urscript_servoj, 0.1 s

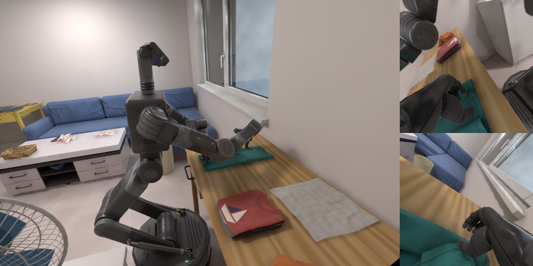R joints 59 -1 -46 52 69 -63 -50, 571 103 802, 3 16 -99, 18 97 17, 29, tips 15 25 124, 21 69 126, 4 69 125, -13 69 122, -28 71 109. L joints 40 35 -65 129 53 -70 -6, 275 7 792, 0 0 -100, -11 99 0, 15, tips 15 -26 124, 15 -68 126, 6 -43 74, -10 -40 66, -21 -39 60. Torso joints 258. Base. Camera 89 -903 1362, 16 91 -39, 98 -21 -7
servoj([1.0316, -0.0249, -0.7948, 0.9117, 1.2126, -1.1081, -0.8800]) # right
rq_move(178) # right
set_thumb([0.015, 0.025, 0.124]) # right
set_index([0.021, 0.069, 0.126]) # right
set_middle([0.004, 0.069, 0.125]) # right
set_ring([-0.013, 0.069, 0.122]) # right
set_little([-0.028, 0.071, 0.109]) # right
servoj([0.6905, 0.6053, -1.1288, 2.2498, 0.9223, -1.2221, -0.1099]) # left
rq_move(216) # left
set_thumb([0.015, -0.026, 0.124]) # left
set_index([0.015, -0.068, 0.126]) # left
set_middle([0.006, -0.043, 0.074]) # left
set_ring([-0.010, -0.040, 0.066]) # left
set_little([-0.021, -0.039, 0.060]) # left
set_torso([0.258])
set_base([0.000, 0.000, 0.0000])

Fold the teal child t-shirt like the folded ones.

servoj([1.0297, -0.0058, -0.8395, 0.9591, 1.2241, -1.0771, -0.8218]) # right
rq_move(177) # right
set_little([-0.028, 0.070, 0.109]) # right
servoj([0.6906, 0.6260, -1.1171, 2.2630, 0.9346, -1.2203, -0.1075]) # left
set_thumb([0.015, -0.027, 0.124]) # left
